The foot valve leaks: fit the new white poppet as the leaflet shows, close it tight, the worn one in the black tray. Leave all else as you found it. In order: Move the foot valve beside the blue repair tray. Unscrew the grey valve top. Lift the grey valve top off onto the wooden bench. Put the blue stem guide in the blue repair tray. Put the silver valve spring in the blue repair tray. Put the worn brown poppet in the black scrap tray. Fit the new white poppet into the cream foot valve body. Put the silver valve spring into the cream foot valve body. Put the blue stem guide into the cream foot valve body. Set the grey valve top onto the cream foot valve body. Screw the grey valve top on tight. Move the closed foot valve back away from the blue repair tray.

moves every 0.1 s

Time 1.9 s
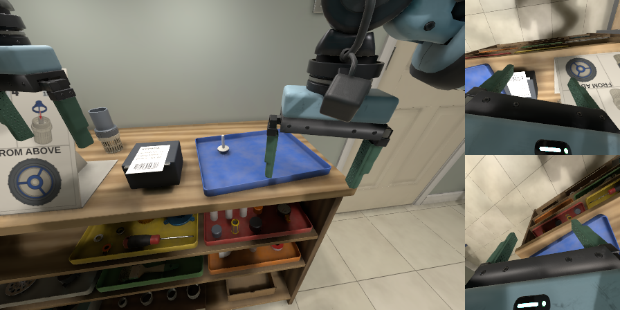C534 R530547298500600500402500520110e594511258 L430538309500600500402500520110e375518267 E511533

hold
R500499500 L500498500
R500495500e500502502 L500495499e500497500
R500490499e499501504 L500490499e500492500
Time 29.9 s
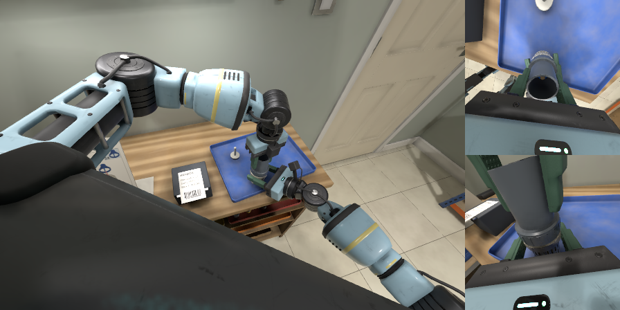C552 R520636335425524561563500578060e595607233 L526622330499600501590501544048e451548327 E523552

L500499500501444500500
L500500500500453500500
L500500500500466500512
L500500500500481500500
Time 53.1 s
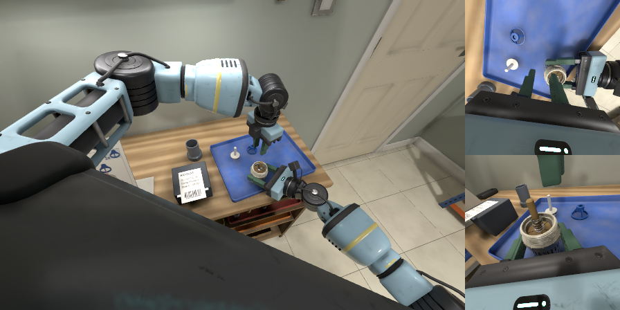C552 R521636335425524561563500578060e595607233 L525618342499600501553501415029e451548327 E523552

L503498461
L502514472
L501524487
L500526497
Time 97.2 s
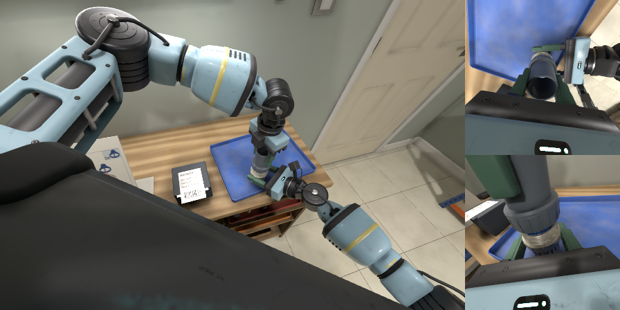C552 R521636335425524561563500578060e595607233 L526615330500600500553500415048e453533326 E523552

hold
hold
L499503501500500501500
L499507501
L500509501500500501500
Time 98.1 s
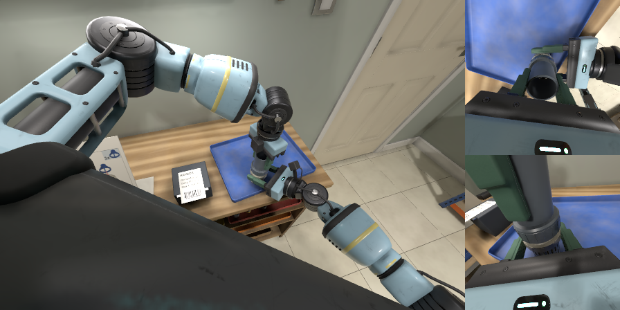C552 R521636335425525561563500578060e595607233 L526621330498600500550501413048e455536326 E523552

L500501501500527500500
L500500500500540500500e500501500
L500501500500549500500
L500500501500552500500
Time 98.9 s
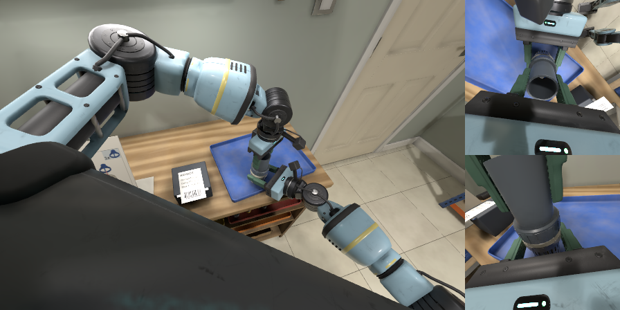C552 R521636335425524561563501578060e595607233 L526621330498600501429499430048e454538326 E523552

L500501500500553500500
L500501500500553500500e500501500
L501501500500551500500
L501501500500542500500
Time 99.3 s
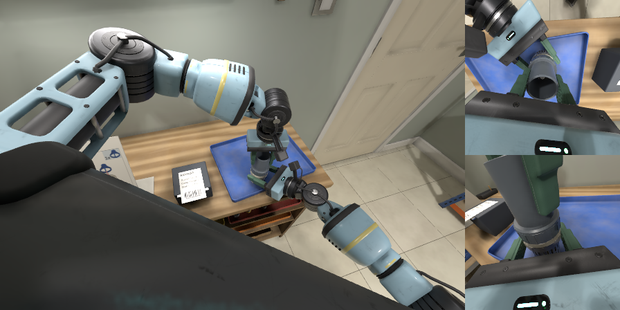C552 R521636335425524561563500578060e595607233 L526621330499600501400499508048e453539326 E523552

L500501500500530500512
L500501500500516500500
hold
hold
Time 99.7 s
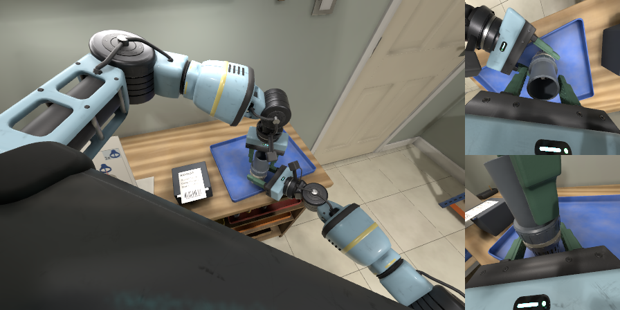C552 R520636335425524561563500578060e595607233 L526621330499600501404499528060e453540326 E523552

L500499500500498500500
L500499500500486500500
L500500500501472500500
L500500500501458499500e502496500
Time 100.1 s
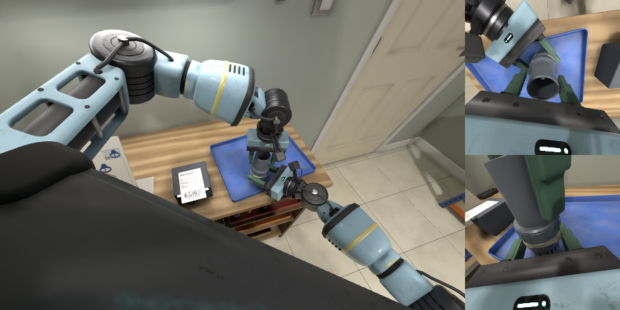C552 R521636335425524561563500578060e595607233 L526621330499600502400499500060e453540326 E523552

L500500500500450499500
L500499500500446499500
L500499499501445499500
L500500499501445500500
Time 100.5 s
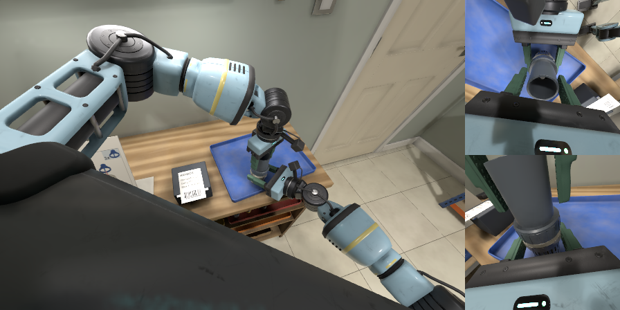C552 R521636335425524561563500578060e595607233 L526621330499600502431501428060e453538326 E523552

L500500500500445500500e503495499
L500500500500445499500
L500499500501445499500
L500500500501446499500
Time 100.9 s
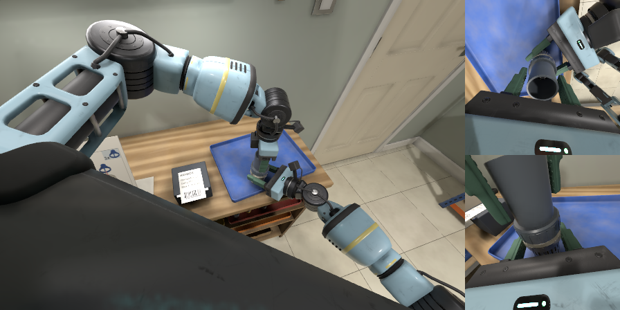C552 R521636335425524561563500578060e595607233 L526621330499600501505501400060e454537326 E523552

L500500500501446499500
L500500500500445500500e503495499
L500500500500445500500
L500500500501445500500
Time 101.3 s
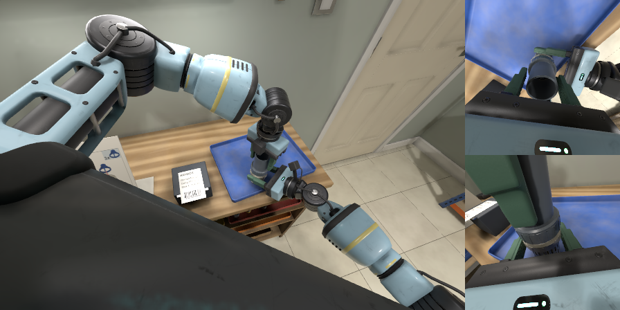C552 R520636335425524561563500578060e595607233 L526621330499600501576501435060e455535326 E523552

L500499500501445499500
L500499500501445499500
L499500500501446500500e503492498
L500500500500446500500
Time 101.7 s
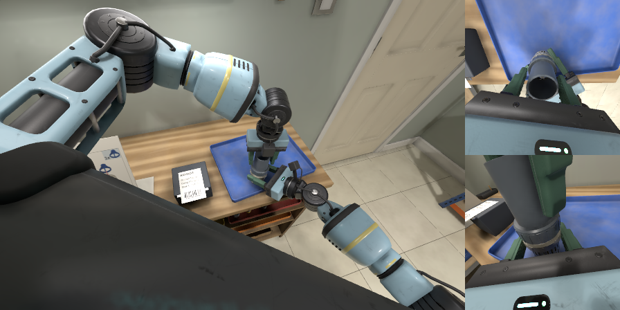C552 R521636335425524561563500578060e595607233 L526621330499600501599501511060e456533325 E523552

L501499500500448499500
L500501500500457500500
L500500500501469500478
L500500500501483500500
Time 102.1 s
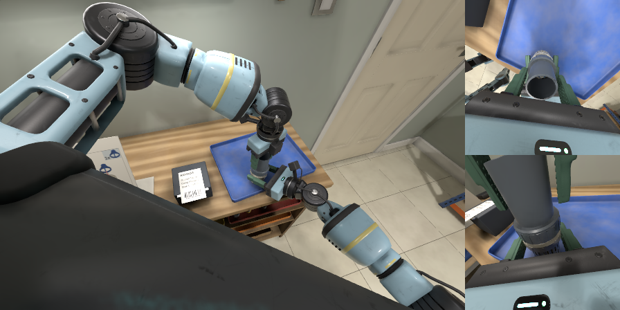C552 R521636335425524561563500578060e595607233 L526621330499600501578500563052e456532325 E523552

L500500500500494500500
L500500500
L500500500500503500500
L500500500500515500500
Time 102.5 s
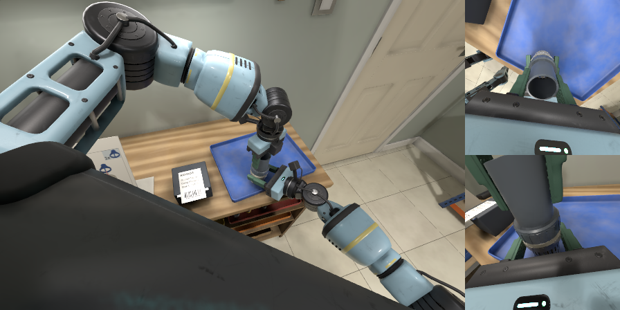C552 R521636335425524561563500578060e595607233 L526621330499600501579500562048e456532325 E523552

L500500500499529500500
L500500500499542500500
L500500500499551500500e499503501
L500500500499555500500
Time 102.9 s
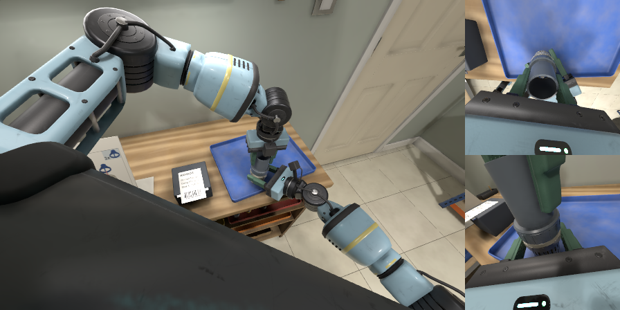C552 R521636335425524561563501578060e595607233 L526621330499600500600501501048e456533325 E523552

L500500500500555500500
L500500500500556500500
L500501500499556501500
L500501501499556501500e500503500
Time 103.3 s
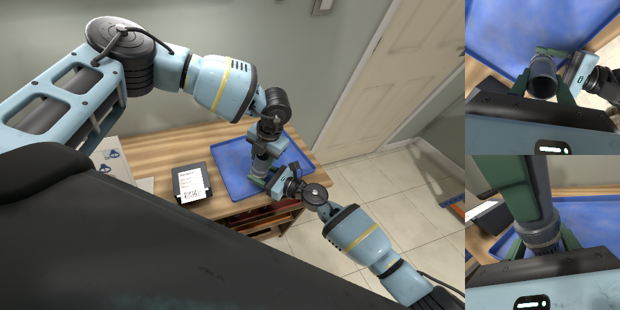C552 R521636335425524561563501578060e595607233 L526621330499600500568501427048e454536326 E523552

L500500501500556500500
L500500500500556500500
L500501500500556500500
L500501500500556500500
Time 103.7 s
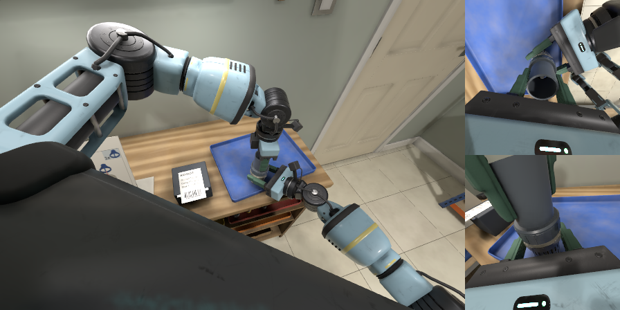C552 R521636335425524561563500578060e595607233 L526621330499600500492500400048e454538326 E523552

L500500501500556500500e500501500
L500500501500556501500
L501500501500556500500
L500501500500555500500
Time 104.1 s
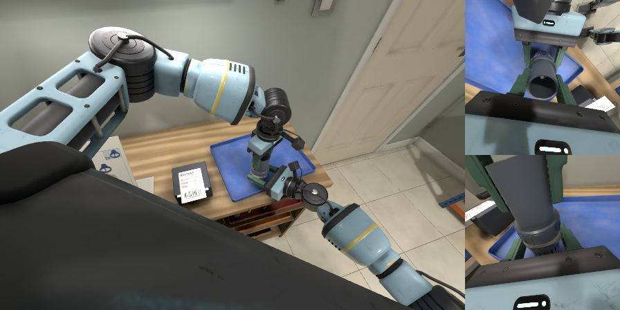C552 R521636335425524561563500578060e595607233 L526621330499600500421499439048e453539326 E523552

L500500500500556500500
L500500500500556500500e500499500
L501501501499554500500
L501500501500544500500
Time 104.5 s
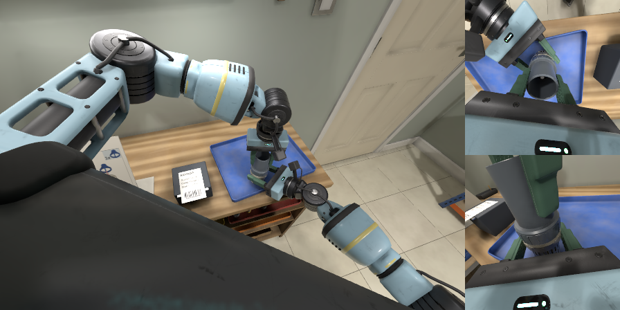C552 R521636335425525561563500578060e595607233 L526621330499600500401499514048e453540326 E523552

L500500500500532500512
L500500500500517500500
hold
hold
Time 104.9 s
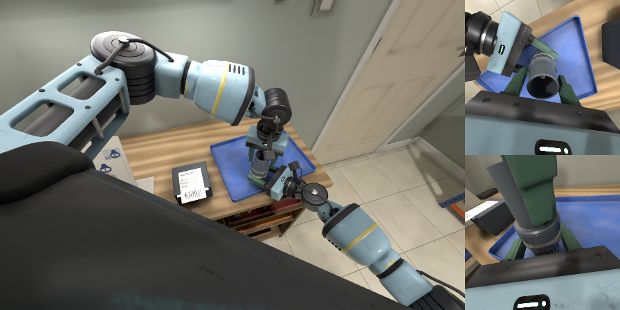C552 R521636335425524561563500578060e595607233 L526621330499600500406499535060e453541326 E523552

hold
hold
L500500500500486500500
L500500500501470500500
L500500500501457499500
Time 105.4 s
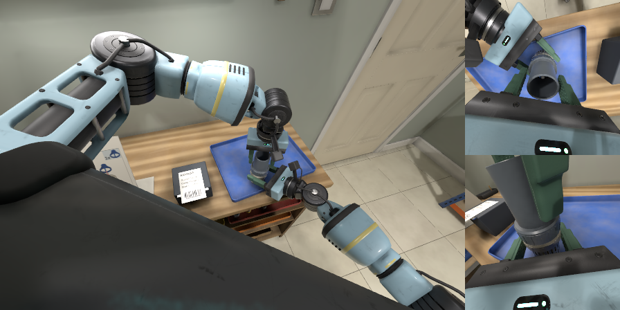C552 R521636335425524561563500578060e595607233 L526621330499600501400499507060e453540326 E523552

L500500500501449499500e501495500
L500500500501445500500
L500500500501444500500
L500500500501444499500
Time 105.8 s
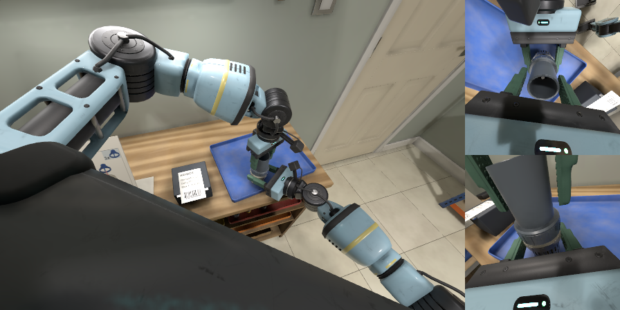C552 R520636335425524561563500578060e595607233 L526621330499600501427500432060e454539326 E523552

L500500500501445499500
L500500499500444500500e502495499
L500500499500444500500
L500499500501444500500
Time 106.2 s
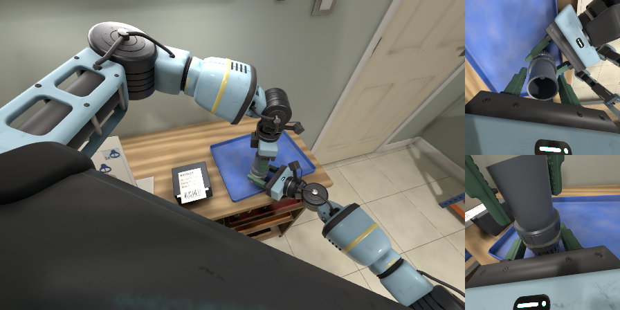C552 R521636335425524561563500578060e595607233 L526621330499600500501500400060e454537326 E523552

L500500500501445499500
L500500500501445499500
L500500500501444500500e502494499
L500500500501445500500
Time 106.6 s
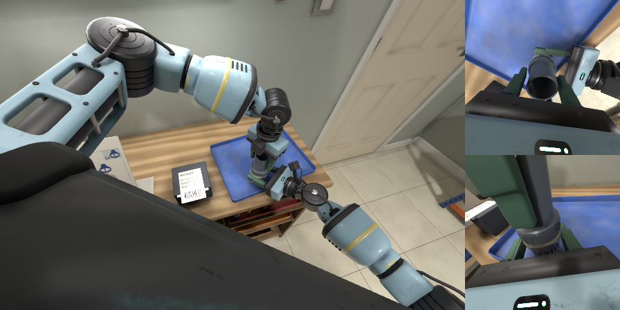C552 R520636335425524561563500578060e595607233 L526621330499600500574501433060e455536326 E523552

L500500500501445500500
L500500500501444500500
L500500500501444500500
L500500500501445499500e503493499
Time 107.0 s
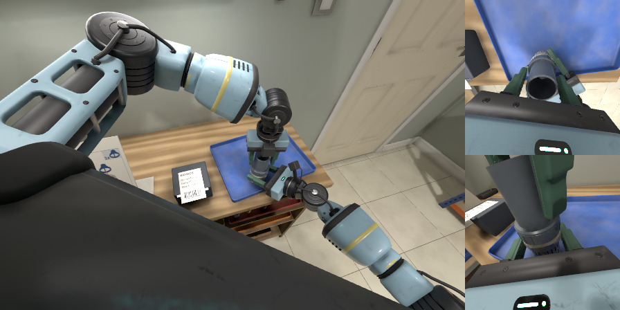C552 R521636335425524561563500578060e595607233 L526621330499600501600501510060e455534325 E523552

L500499500501447499500
L500499500500456500500
L500499499500468500478
L500501500500482500500
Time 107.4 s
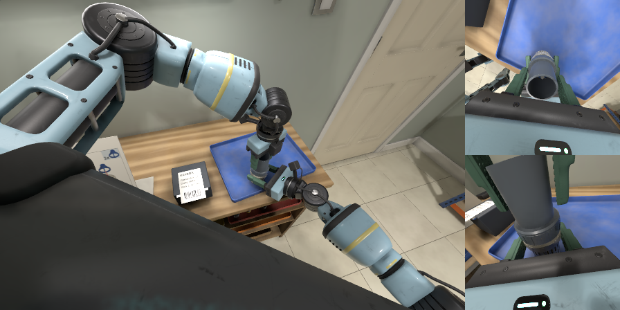C552 R520635335425524561563500578060e595607233 L526621330499600501578500563051e456532325 E523552

hold
hold
L500500500500503500500
L500500500500514500500
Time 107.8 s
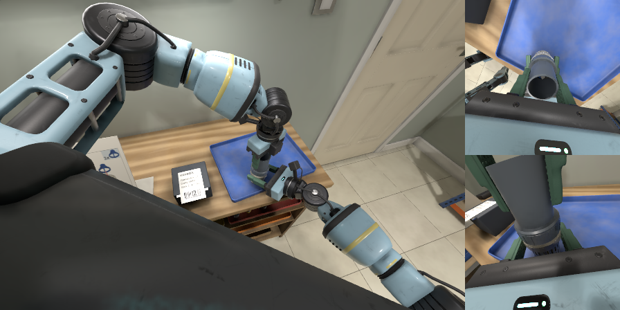C552 R520635335425524561563500578060e595607233 L526621330499600500579501561048e456532325 E523552

L500500500500529500500
L500500500500542500500
L500501500499551500500e499503500
L500501500499555500500
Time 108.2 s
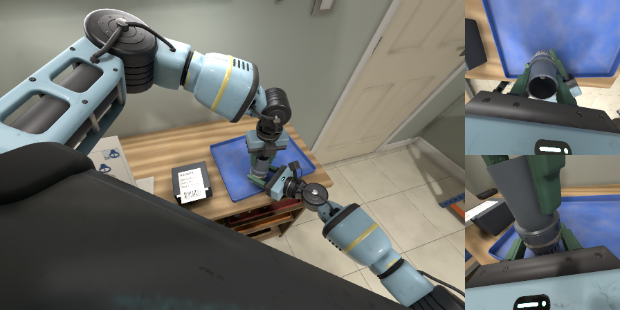C552 R521636335425525561563500578060e595607233 L526621330499600500600501500048e455534325 E523552

L500500500500556500500
L500501500500555500500
L500500501499555500500
L500500501499556500500
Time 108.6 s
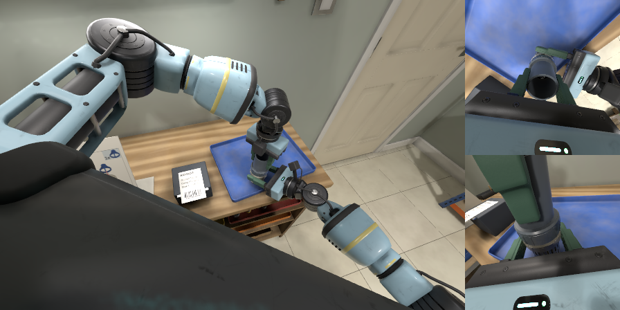C552 R521636335425524561563501578060e595607233 L526621330499600500568501427048e454536326 E523552

L501500501500556500500e500501500
L500501500500556500500
L500500500500555500500
L500501500500556500500
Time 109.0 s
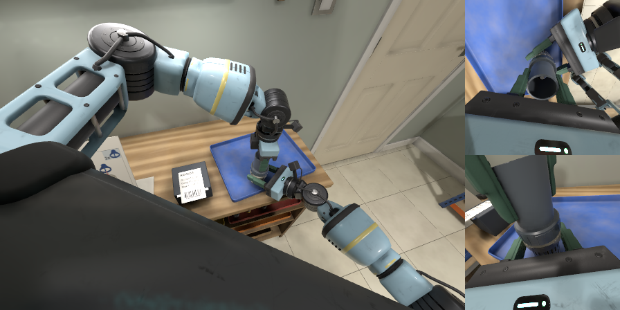C552 R521636335425524561563500578060e595607233 L526622330499600500492500400048e454538326 E523552

L500500501500556500500
L500501500499556500500e500501500
L501501500499556500500
L501500500500556500500
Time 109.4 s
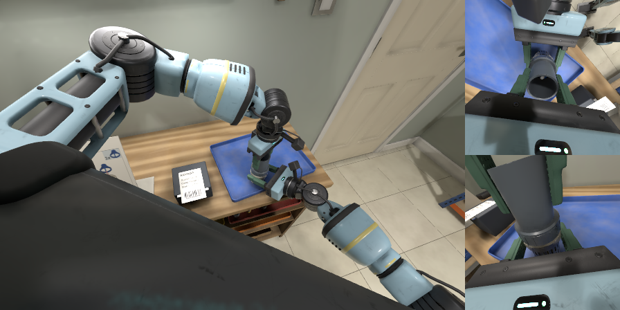C552 R521636335425525561563500578060e595607233 L526622330499600500421499439048e454539326 E523552

L500501500500555500500
L500500500499556500500
L500500501499554500500e500501501
L500501500500544500500
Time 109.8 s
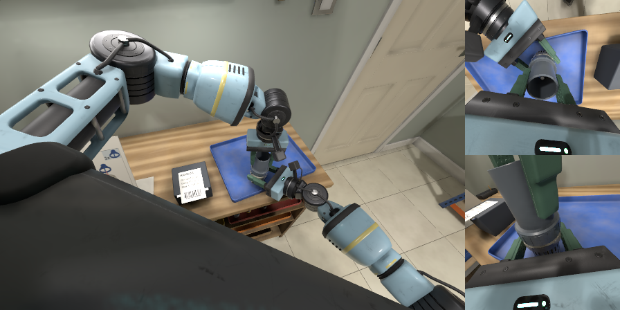C552 R521636335425525561563500578060e595607233 L526621330499600500401499514048e453540326 E523552

L500501500500532500512
L500500500500518500500
L500500500500506500500
hold
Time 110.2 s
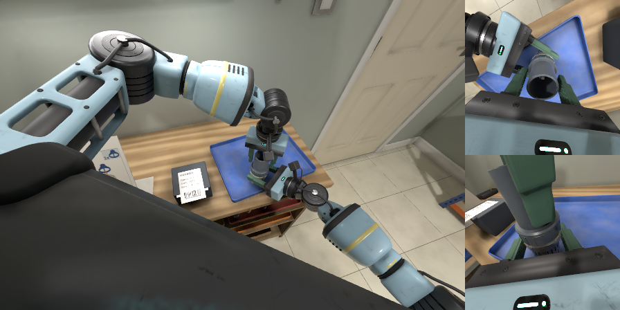C552 R520635335425524561563500578060e595607233 L526621330499600500407499536060e453540326 E523552

L500500500500498500500
L500500500500486500500
L500500500501471500500
L500500500501457500500
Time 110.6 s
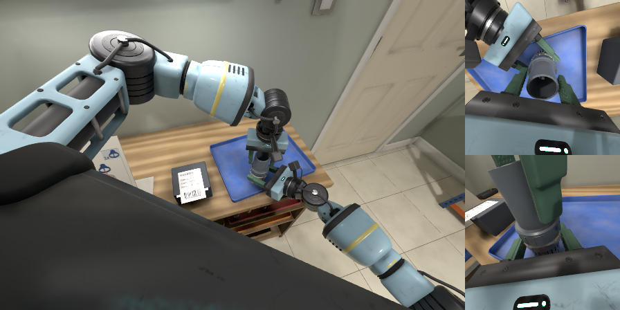C552 R520635335425524561563500578060e595607233 L526621330499600501400499507060e453540326 E523552

L500500500501449499500e501496499
L500500500501445499500
L500499500501445500500
L500501499500444500500
